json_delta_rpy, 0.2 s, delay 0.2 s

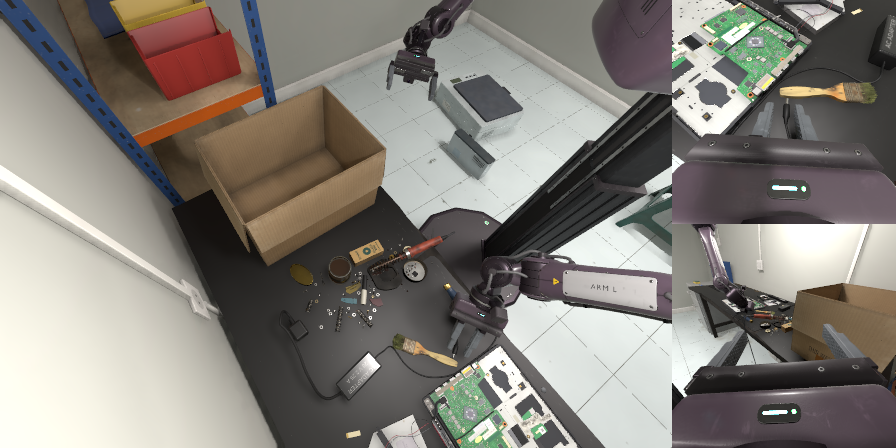R 444 -112 978, 0 100 -7, 99 1 14, 110. L 234 501 766, 19 72 -67, 97 -25 0, 29. Camera 509 639 1530, 9 -47 -88, -98 -19 0

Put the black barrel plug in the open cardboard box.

{"left": {"grip": 0.03}}
